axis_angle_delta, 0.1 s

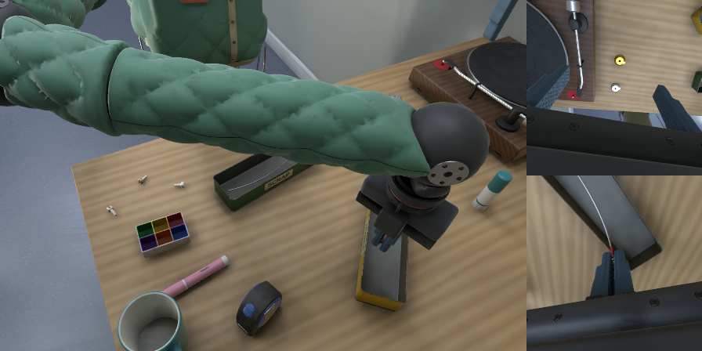R 856 89 98, 0 0 -100, 88 47 0, 4. L 645 422 278, 0 0 -100, 0 -100 0, 110. Camera 1044 -185 576, -59 23 -78, 33 94 3

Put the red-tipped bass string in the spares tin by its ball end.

right position: 3.1 -0.3 0.0; rotation: 0.00 -0.07 1.00 6.0; gripper: 0.0
left position: 0.0 0.0 0.0
